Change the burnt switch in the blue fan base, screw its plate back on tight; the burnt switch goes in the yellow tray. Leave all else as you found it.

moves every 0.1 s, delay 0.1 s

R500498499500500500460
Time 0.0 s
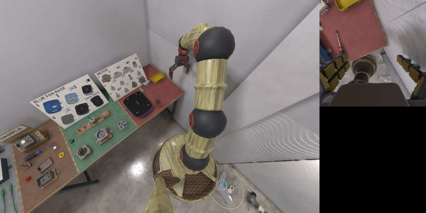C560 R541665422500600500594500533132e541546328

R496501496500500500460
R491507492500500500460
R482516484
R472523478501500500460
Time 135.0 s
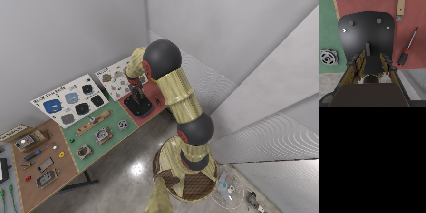C560 R461688381500600500578500563046e507547316

R558509511500512500500
R557510512500512500500
R555513511500511499500
R551517510500510499500
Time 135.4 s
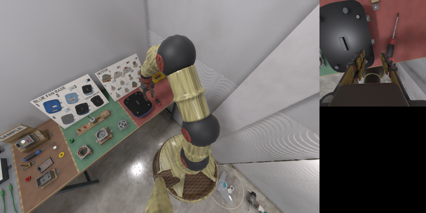C560 R481692385499600500586501550046e514547319

R540522508501508499500
R528526505501506499500
R514522502
R506514501
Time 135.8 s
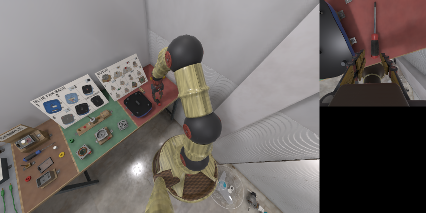C560 R498702388499600500592501539046e520551326

R501505500
hold
hold
hold
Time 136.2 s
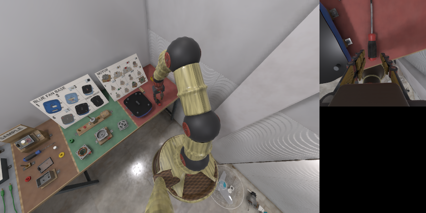C560 R499705388500600500592500539046e520552327

R500508502500502500500
R498518505500503500500
R498529505
R498532505500502500500
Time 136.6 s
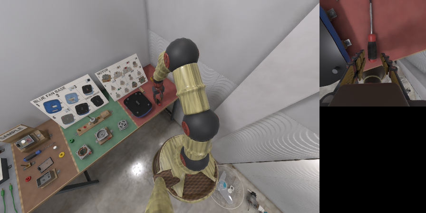C560 R498709389500600500593500537046e518555330

R500526501
R501515500
hold
R501500498
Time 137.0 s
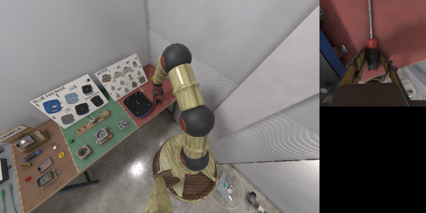C560 R497720390501600499593500535046e516562335

hold
hold
hold
hold
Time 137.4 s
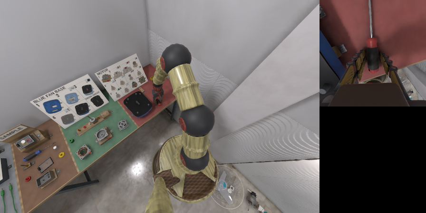C560 R497720390500600500593500536046e516562336

R502498500500500500460
R502498500500500500460
R501498500500500501460
hold
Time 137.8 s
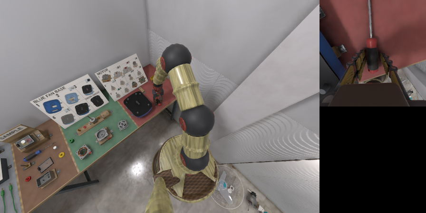C560 R497720391500600500593500536044e516562336

R501499499501500500460
R501499499501500500463
R501499499500500500500
hold
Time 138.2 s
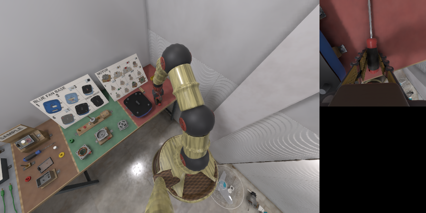C560 R497720391500600500593500535032e516562336

hold
hold
R501496499
R501492499
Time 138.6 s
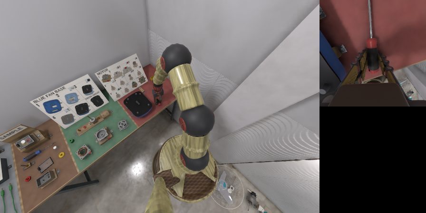C560 R497720390500600500594500535032e516562336

R501482501500498500500
R500471503499496499500
R499462510496491498500
R496458520492483496500
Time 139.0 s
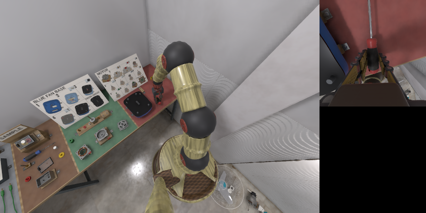C560 R497710392502600498591499541032e517557332

R494459531488474493500
R492464541486467489500
R491469546486462485500
R490471548488459483500
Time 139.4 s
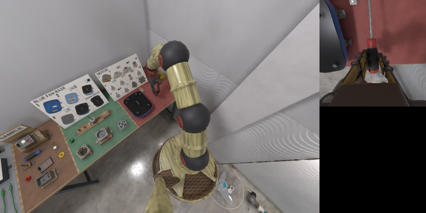C560 R494695407519597484565500576032e511564340

R490475549491458481500
R491480549494458480500
R492491545496461480500
R493501539498467483500
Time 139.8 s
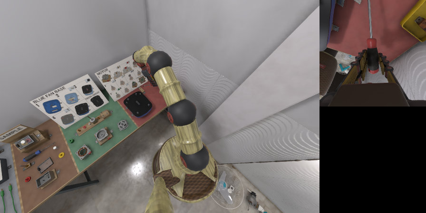C560 R491688425548587491519500598032e501576346

R496509528500476487500
R498510516501486493500
R500508506
R501503501501498500500
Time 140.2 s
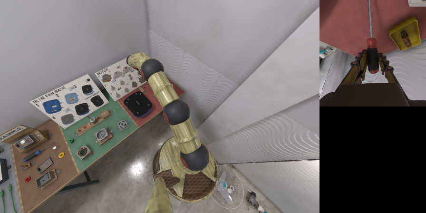C560 R489692435561579505491501600032e493587349

hold
hold
R501498499
R500500499
R499504499
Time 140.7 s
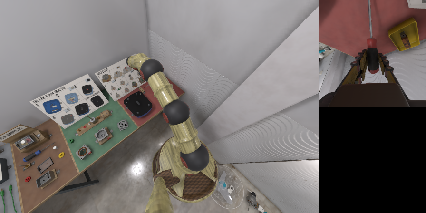C560 R489692435561579506490500599032e493588349

R496508498
R493508498
R491504498
R492500498
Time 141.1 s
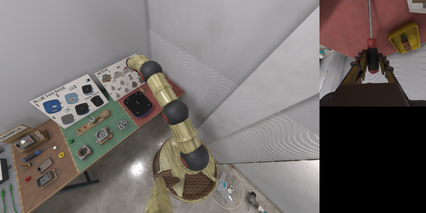C560 R486696435561579506490500600032e491590350

R494498498500500502500
R494496498499499506500
R492492498498499512500
R491488497498499517500
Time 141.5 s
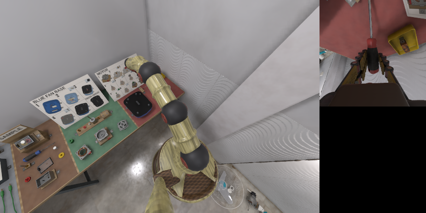C560 R483696434559580506490499600032e491589349

R489486497498499519500
R488485496497499520500
R487486497497499520500
R488487498497500520500
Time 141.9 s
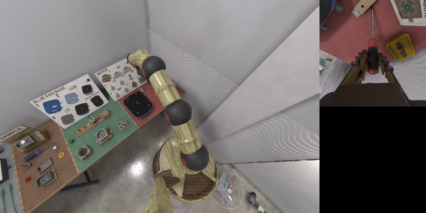C560 R479691434539592504490499599032e498578346

R489488498497500519500
R488489498498500519500
R487490496497499520500
R485491495497499520500
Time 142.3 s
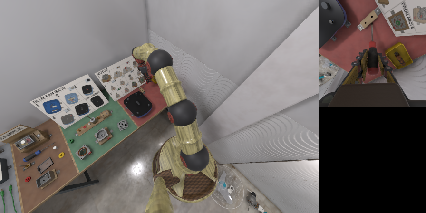C560 R474688434518598503490499600029e503573345

R486492496497499520500
R485493496496499520500
R488494497497499518500
R491496497497500514500
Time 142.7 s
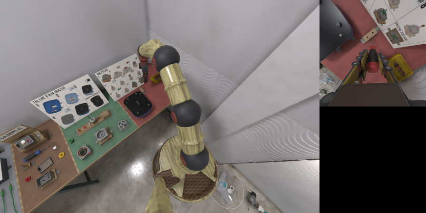C560 R468685433492600500490499599028e509569344

R494494497498500509500
R497489498498499503500
R497480498499499498500
R495470498500500494500
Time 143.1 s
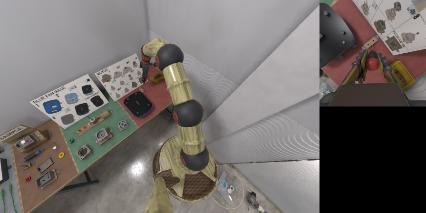C560 R465683432481598499490499599028e511567344

R491462498501500491500
R488457497501500489500
R487461498501500490500
R490468499501501492500
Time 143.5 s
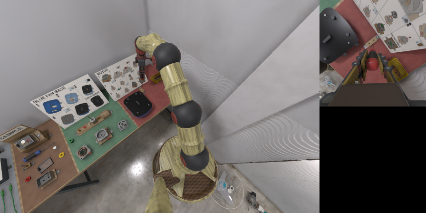C560 R460667432493600500489500599028e506564340

R495479499500501495500
R499489499500500497500
hold
hold
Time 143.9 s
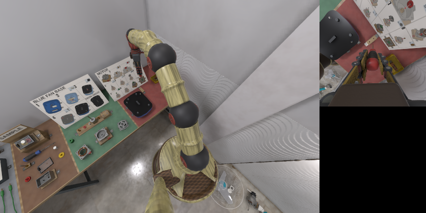C560 R458661432500600500490500599028e504564340

hold
R501489491500479500500
R500482481500457500500
R499481467500446500500
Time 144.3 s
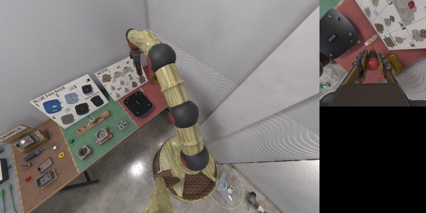C560 R458660431501600500480500598028e504563338

R499487456500445500500
R497494450500445500500
R496496452500445500500
R497499462499446500500
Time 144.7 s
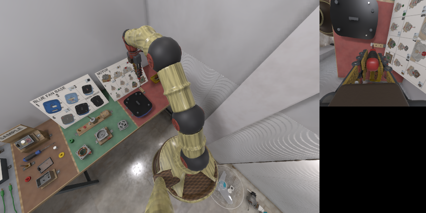C560 R456655413500600501412500548028e506549324

R498499475499449500500
R500504488499467500500
R501507496
R502506499499498500500
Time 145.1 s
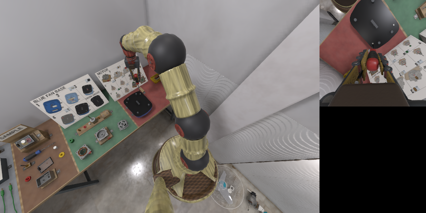C560 R455656404500600500400500492028e507547321

hold
hold
hold
R501504499
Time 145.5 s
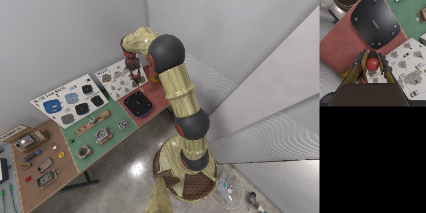C560 R455657404500600500400500491028e507547320

R501510499
R501511499
R501507500
R502505499
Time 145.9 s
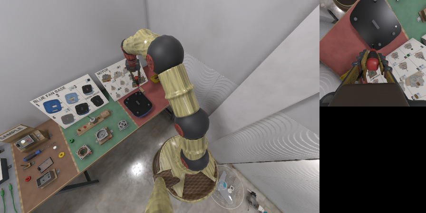C560 R455662404500600499400500491028e506549322

R502507499501504500500
R501505498500525500500
R500504497500548500500
R499503496499560501500
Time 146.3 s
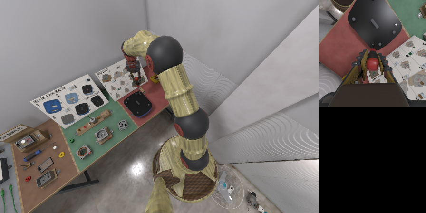C560 R455663404501600501401500514028e505549322

R499502496499563501500
R499502497499564502500
R499502497500564502500
R499502497500563502500
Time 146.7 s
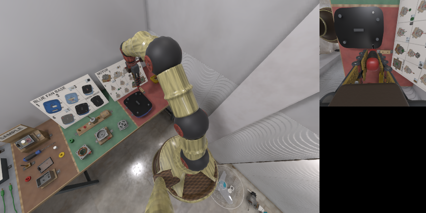C560 R454663403502600500439501579028e504549322

R499502498500563502500
R500502499500564503500
R501502499500564502500
R501502500500563502500
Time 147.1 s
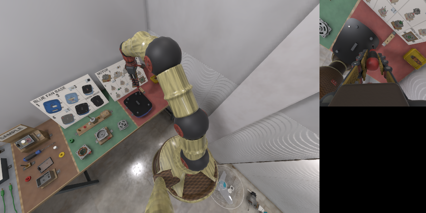C560 R454663403502600500523499597028e504549322

R501502500500563502500
R502502500500564502500
R502502500500564502500
R503502500500564502500
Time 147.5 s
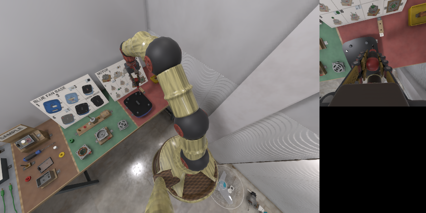C560 R454663404501600500595499532028e505550322

R503502500500564501500
R503502499500564501500
R503502499500563501500
R503502498500563501500
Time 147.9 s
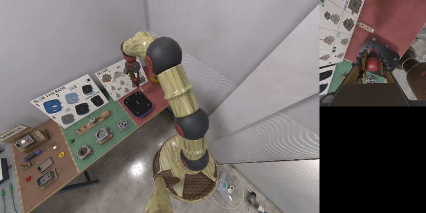C560 R454663404501600500590499456028e505550322

R503502498500564500500
R503502498500564500500
R503502497500564500500
R503502497500564501500
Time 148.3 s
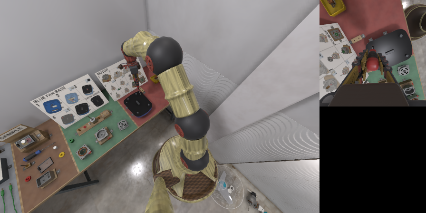C560 R455663404500600500511500401028e506549322

R502502497499559500500
R502502498499538500500
R502502498499516500500
hold
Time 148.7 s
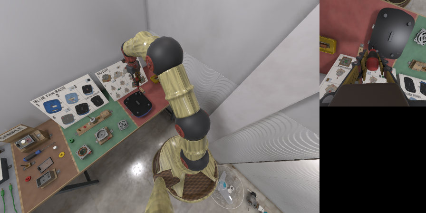C560 R455663404500600501448501414028e505549321

hold
R502496498
R502491498499496500500
R501490499499475500500
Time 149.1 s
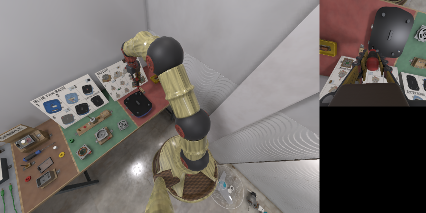C560 R455663403500600501446501416028e506549321

R501493499499452500500
R501497500500440500500
R501498501500438500500
R501498501500437500500
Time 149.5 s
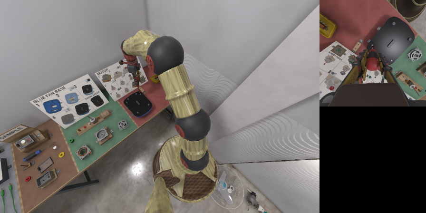C560 R455661403500600500509500400028e506549321

R500498500500437500500
R500498499500437500500
R500498499500437500500
R501498499500437500500
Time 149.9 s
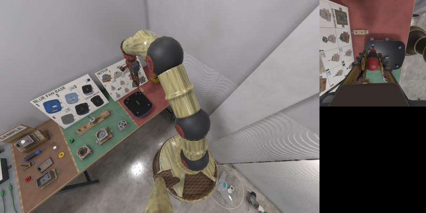C560 R455661403501600500583499445028e506549321

R500498499500437500500
R500498498500437500500
R500499498500437500500
R501499498500436500500
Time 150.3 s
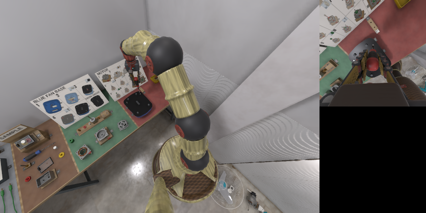C560 R454661403501600500598499520028e506549321

R502498498500436500500
R502497498500437500500
R502498498500437500500
R502498498500437500500
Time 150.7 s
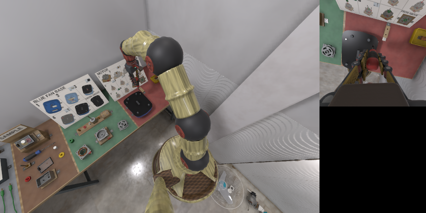C560 R454661403501600500535500594028e506549321

R502498498500437500500
R502498498500437500500
R502498498500437500500
R503498499500437501500
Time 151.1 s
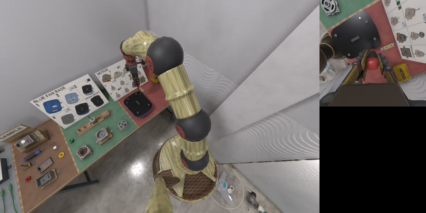C560 R454662402501600500459500591028e506549320

R503498500500441501500
R503498500500461500500
R501498499501484500500
hold
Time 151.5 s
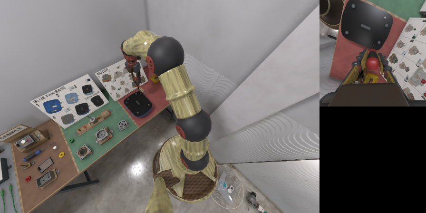C560 R455662402500600500407500537028e506549320

hold
R503499500
R503501501
R503505501
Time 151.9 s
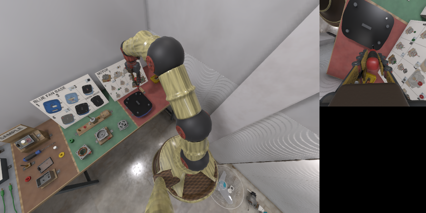C560 R455662403500600500406500534028e506549320

R502507500500504500500
R501505499500524500500
R500503498500547500500
R500503498499561500500
